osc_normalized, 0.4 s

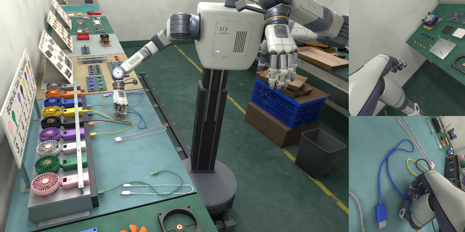R 47 -530 -3, 12 -23 -97, 90 44 0, 1, tips 18 36 106, 19 59 107, 7 44 69, -9 40 62, -21 40 56. L 607 -15 497, 0 0 -100, -100 0 0, 96, tips 15 12 123, 21 -106 124, 4 -106 125, -13 -107 122, -28 -104 102. Base. Camera 1285 -321 791, -84 6 -54, 4 100 5

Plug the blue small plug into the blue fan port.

[0.002, 0.001, 0.143, 0.000, 0.000, 0.000, 1.00, -0.004, -0.029, 0.018, -0.006, 0.024, 0.022, 0.000, 0.000, -0.024, 0.000, 0.005, -0.026, -0.004, 0.004, -0.016, 0.000, 0.000, 0.000, 0.000, 0.000, 0.000, -1.00, 0.000, 0.000, 0.000, 0.000, 0.000, 0.000, 0.000, 0.000, 0.000, 0.000, 0.000, 0.000, 0.000, 0.000, 0.000, 0.000, 0.000, 0.000]
